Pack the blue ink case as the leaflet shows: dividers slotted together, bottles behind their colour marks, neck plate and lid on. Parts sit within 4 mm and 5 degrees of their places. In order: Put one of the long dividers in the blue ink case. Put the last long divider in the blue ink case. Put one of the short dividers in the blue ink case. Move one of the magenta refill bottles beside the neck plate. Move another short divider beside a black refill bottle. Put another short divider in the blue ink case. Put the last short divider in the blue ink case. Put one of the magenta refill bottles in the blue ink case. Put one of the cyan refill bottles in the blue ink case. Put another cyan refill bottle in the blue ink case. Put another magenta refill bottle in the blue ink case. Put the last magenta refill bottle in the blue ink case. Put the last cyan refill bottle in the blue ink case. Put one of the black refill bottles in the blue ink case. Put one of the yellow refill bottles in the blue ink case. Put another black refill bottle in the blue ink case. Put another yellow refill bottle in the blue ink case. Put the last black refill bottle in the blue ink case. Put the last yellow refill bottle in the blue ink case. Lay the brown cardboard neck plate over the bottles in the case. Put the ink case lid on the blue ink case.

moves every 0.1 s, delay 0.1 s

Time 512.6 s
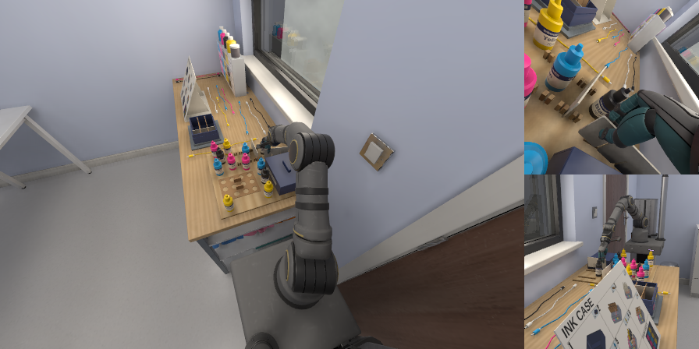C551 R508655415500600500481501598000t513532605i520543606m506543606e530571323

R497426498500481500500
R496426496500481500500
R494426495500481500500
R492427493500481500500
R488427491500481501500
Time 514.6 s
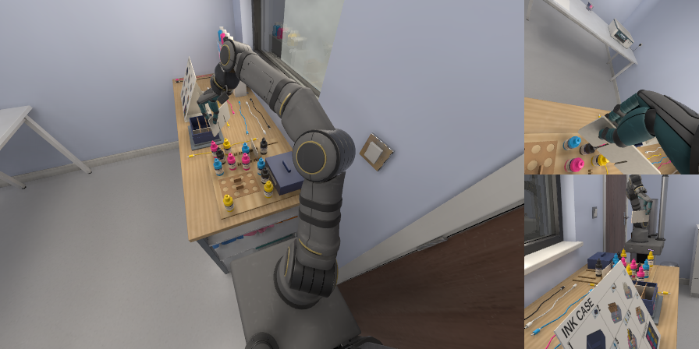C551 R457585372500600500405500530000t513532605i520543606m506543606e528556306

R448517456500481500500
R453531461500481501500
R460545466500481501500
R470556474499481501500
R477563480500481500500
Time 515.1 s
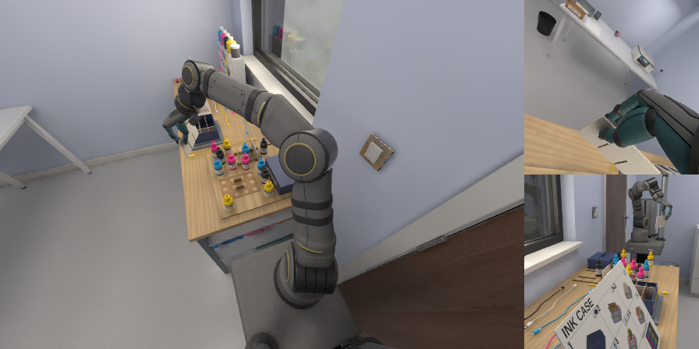C551 R436594354501600500400500503000t513532605i520543606m506543606e522557307

R485568487500481500500
R490569491500482500500e498525528
R495563496500484501500t502513496i498495498m498493496
R498553498500486501500
R500534499
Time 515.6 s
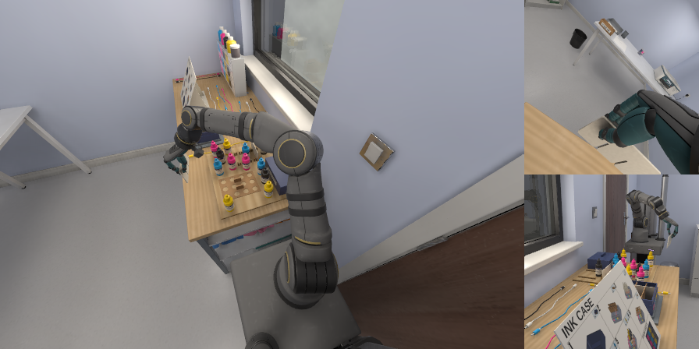C551 R429621348501600500403501476000t513532605i520543606m506543606e520565317

R500517499500495500500
hold
hold
hold
hold
B498502497
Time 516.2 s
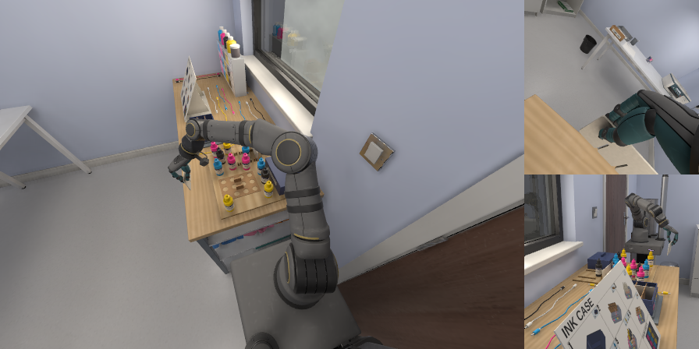C551 R429630348500600500405500468000t513533605i520544606m504543606e519570321

B495507490
B491513482
B487518474
B483523467
Rt501512495i499493497m501494497 B479528459
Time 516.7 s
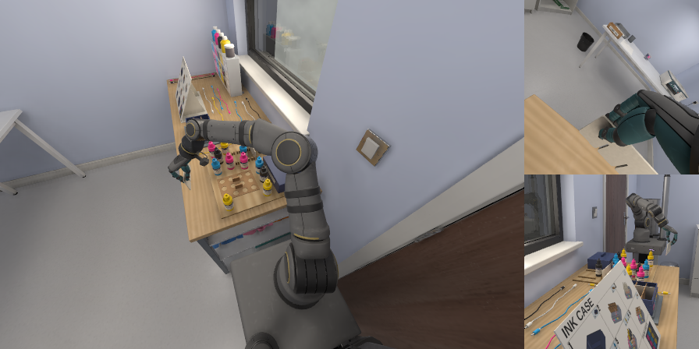C551 R428630348500600500405500468000t513533605i520544606m504543606e519570321

B476534452
B473539446
R500500500 B470543440
Ri498495499 B467547433
B465551428
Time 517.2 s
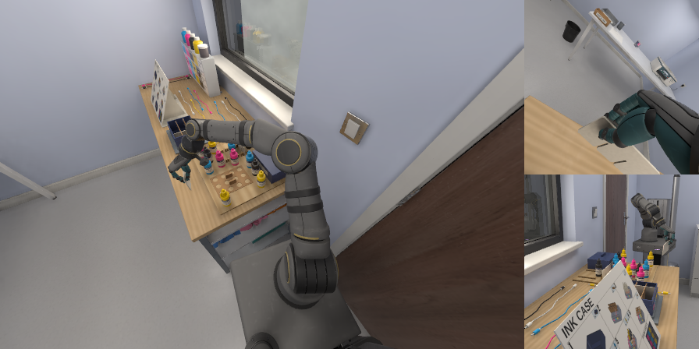C551 R428630348500600500405500468000t513532605i521543605m506543606e519570321

B463555423
B461558420
B459561416
B458563413
B458565410
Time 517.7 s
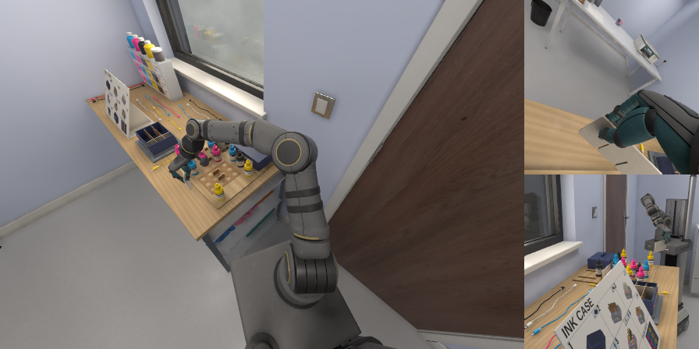C551 R428630348500600500405500468000t513532604i521543606m506543606e519570321

B458566409
B457566409
B456566409
B457566409
B458565410
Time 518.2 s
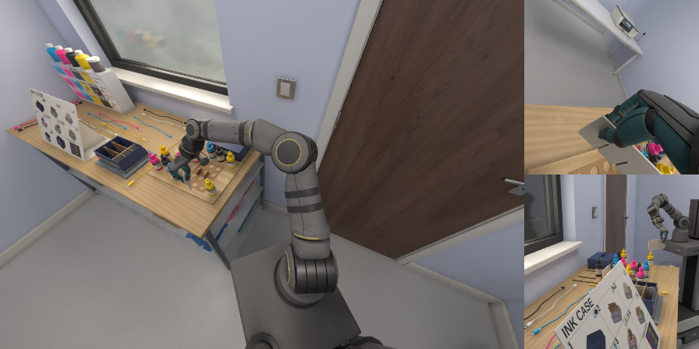C551 R429630348500600500405500468000t513532604i521543606m506543606e519570321

B458564412
B459562414
B461559417
B463556421
B464553426
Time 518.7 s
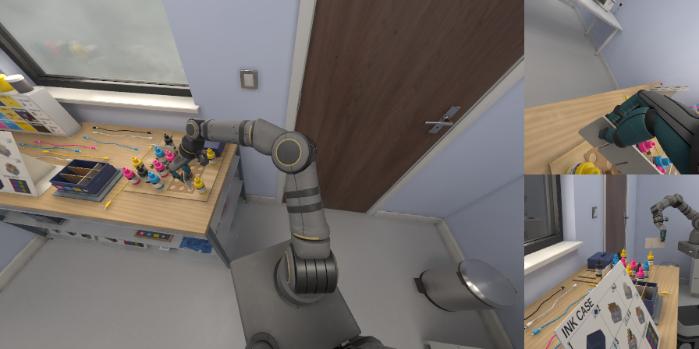C551 R429630348500600500405500468000t513532604i521543606m506543606e519570319

B466549431
B469545437
B472540443
B475536450
B478531456
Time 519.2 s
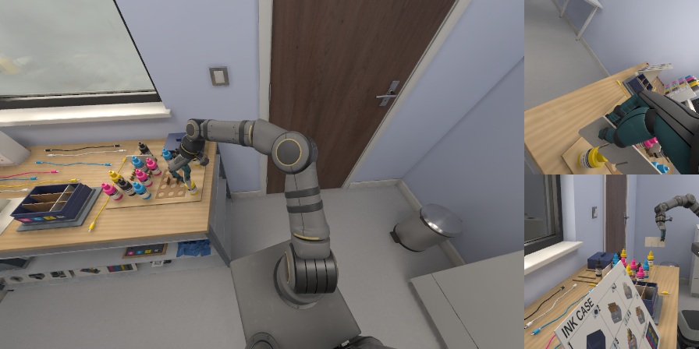C551 R429630348500600500405500468000t513532604i521543606m506543606e520570321

B481526463
B485520470
B489515479
B493509487
B497505494
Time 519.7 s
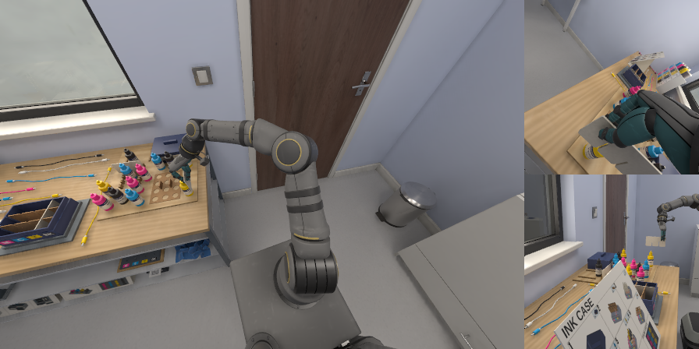C551 R429630348500600500405500468000t513532604i521543606m506543606e520570321

B499505498
B501511499
B502520498
B503529498
B503537497
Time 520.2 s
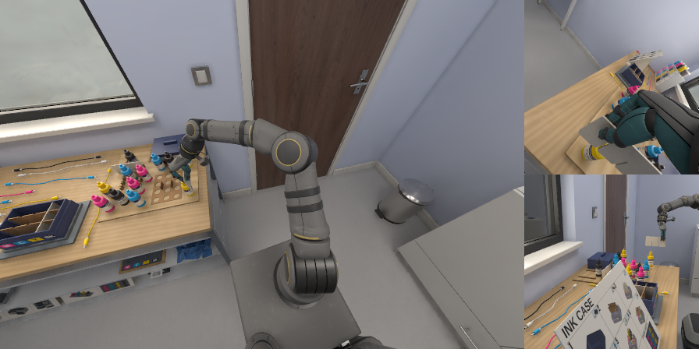C551 R428630348500600500405500468000t513532604i521543606m506543606e519570321

B503545496
B504552495
B505559495
B506564494
Rt502512496 B506569494
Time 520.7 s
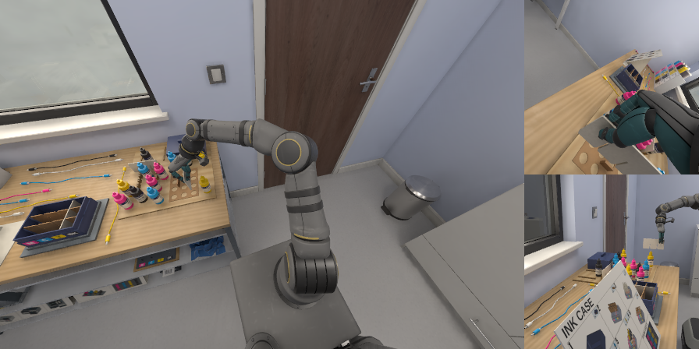C551 R428630348500600500405500468000t513532604i521543606m506543606e519570321

B506572493
B506575493
B506577493
B506578493
B506577493
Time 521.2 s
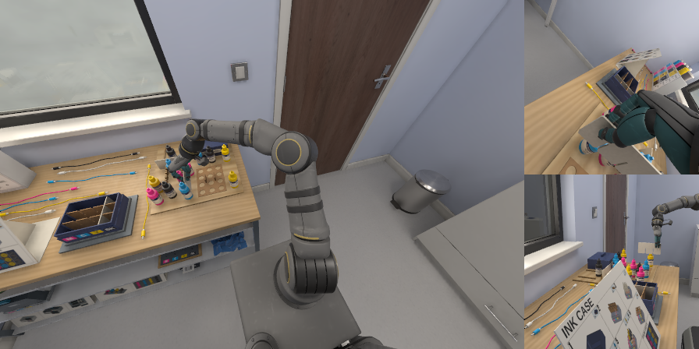C551 R429630348500600500405500468000t513532605i521543606m506543606e519570321

B507575493
B506572493
B506569494
B505565494
B505560495
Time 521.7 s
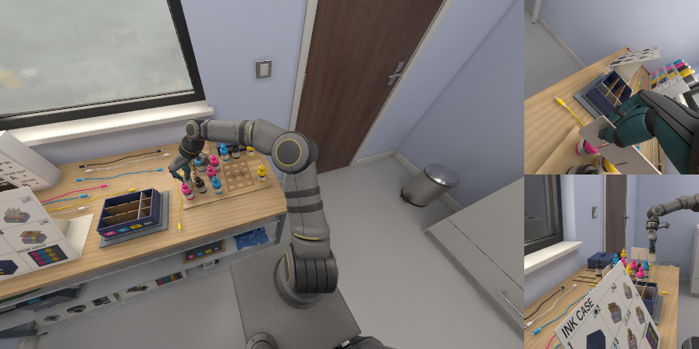C551 R429630348500600500405500468000t513532605i521543606m506543606e517570320

B504553495
B504546496
B503538496
B502530497
B502522498
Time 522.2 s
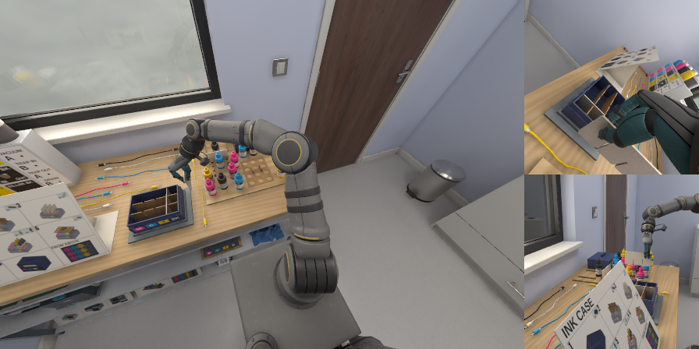C551 R429630348500600500405500468000t513532605i521543606m506543606e518570321

B501513499
hold
hold
hold
hold
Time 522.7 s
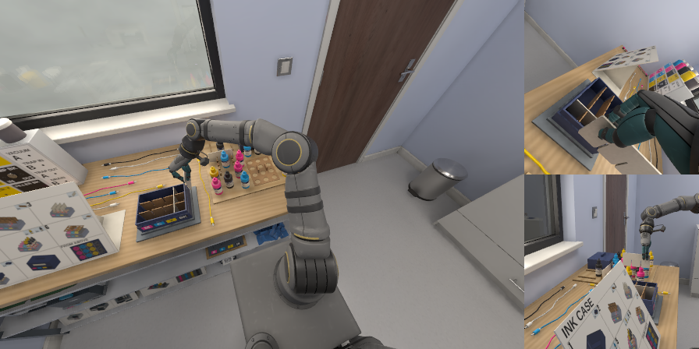C551 R429630348500600500405500468000t513532605i521543606m506543606e520570321

R495489496
R488478491499500501500
R474475480499499502500
R461482471499499503500
R451495464499499504500
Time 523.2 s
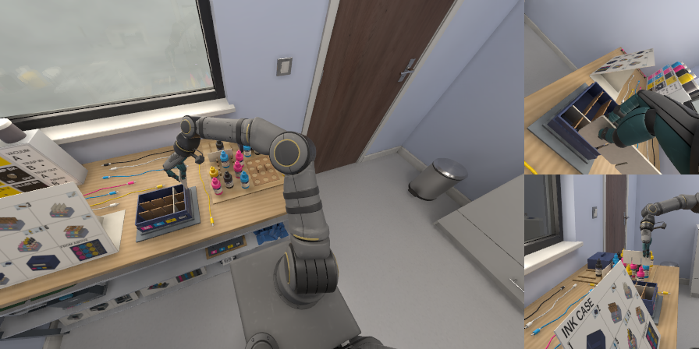C551 R425625345499600499405499468000t513532605i521543606m506543606e517569320

R449507462499499504500
R453523465499499504500
R461536471499499504500
R474542480
R486541489499500503500
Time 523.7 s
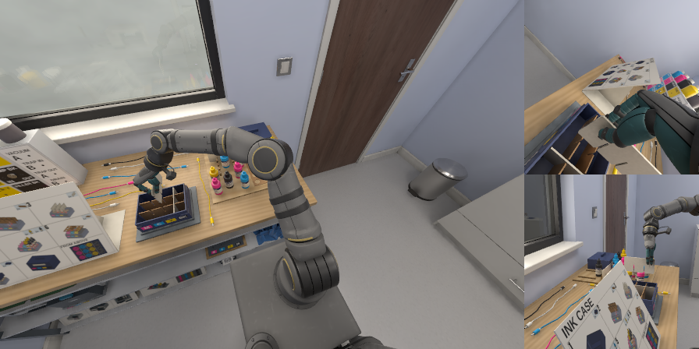C551 R406629330495600498406495466000t513532605i521543606m506543606e505572318

R495528496
R499515499
hold
hold
hold
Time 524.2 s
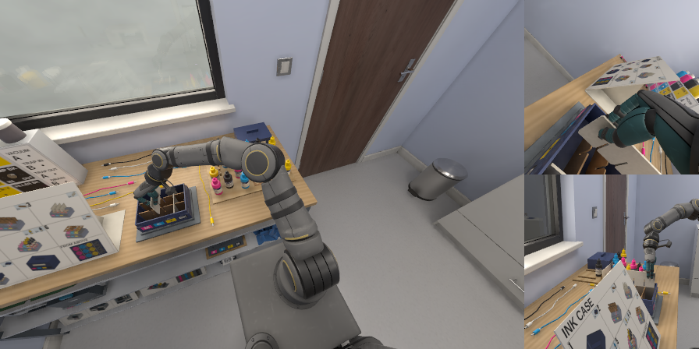C551 R401640327493600497406492466000t513532605i521543606m506543606e502577320

hold
R502501499503500502500
R502503498506500503500
R503505497509500504500
R503505497510500504500
R502506498
